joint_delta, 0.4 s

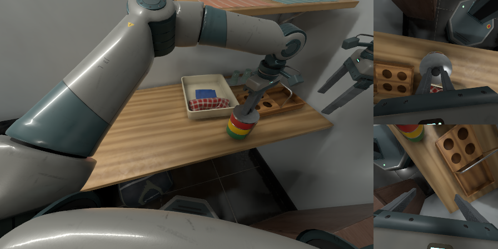R joints 126 61 -123 91 -74 89 -46, 593 -494 205, 0 0 -100, 94 -33 0, 128. L joints 107 -10 -100 78 109 -81 125, 538 -199 156, 0 0 -100, -64 77 0, 26. Torso joints 626. Base. Head 8 52. Camera 130 6 544, 61 9 -79, 14 -99 0

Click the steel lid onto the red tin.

R501502500503499500502500 L503501503500503495499482 B500500500
